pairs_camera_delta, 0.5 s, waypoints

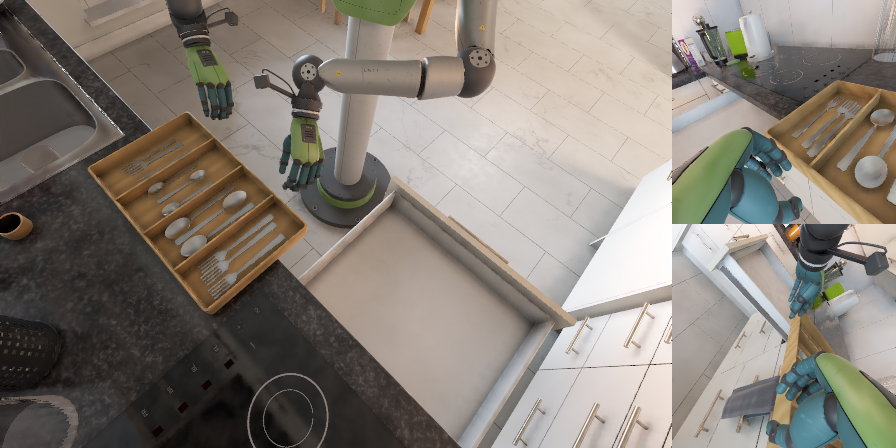R -293 -289 795, -21 64 74, 63 67 -40, 32, tips 15 24 124, 22 70 126, 4 71 125, -12 71 121, -28 72 110. L -115 -108 729, -44 57 69, -35 -82 46, 32, tips 15 -23 124, 21 -70 126, 4 -70 125, -13 -70 122, -28 -73 109. Camera 801, 6 -44 -90

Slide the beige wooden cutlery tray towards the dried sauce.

R: position x=+5 y=+19 z=+44 rotation rx=+0.2 ry=+0.4 rz=-0.1 grip=+1 thumb thumb_x=+0 thumb_y=+0 thumb_z=+0 index index_x=+0 index_y=+0 index_z=+0 middle middle_x=+0 middle_y=+1 middle_z=+0 ring ring_x=+0 ring_y=+0 ring_z=+0 little little_x=+0 little_y=+0 little_z=+0 | L: position x=-5 y=+17 z=+26 rotation rx=+0.1 ry=+0.0 rz=+0.1 grip=+1 thumb thumb_x=+0 thumb_y=+0 thumb_z=+0 middle middle_x=+0 middle_y=+0 middle_z=+0 ring ring_x=+0 ring_y=+0 ring_z=+0 little little_x=+0 little_y=+0 little_z=+0
